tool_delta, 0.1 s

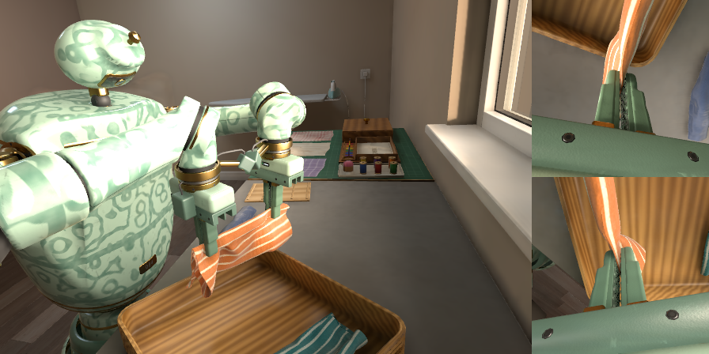R -122 294 515, -4 100 9, 72 9 -69, 4. L -10 294 640, -9 100 3, -75 -9 65, 4. Base. Camera 454, -3 33 95, 100 8 0

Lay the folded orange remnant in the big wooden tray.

R477506502500500505501 L523488503500500505501 B500500500
